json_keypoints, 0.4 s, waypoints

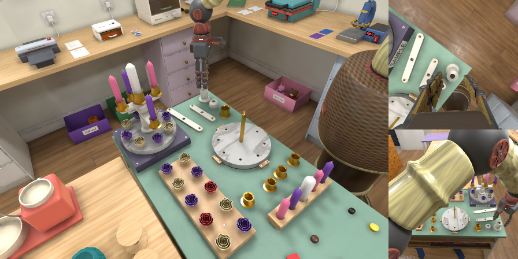R 699 -2 109, 0 0 -100, 0 -100 0, 59. Camera 468 812 639, 25 -67 -70, -96 -28 -7
{"arm": {"points": [699.1, -2.4, 229.2, 699.0, 37.2, 109.2, 698.9, -41.8, 109.2]}}

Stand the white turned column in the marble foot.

{"arm": {"points": [698.6, -2.3, 226.7, 699.3, 37.2, 106.7, 699.2, -41.8, 106.7]}}
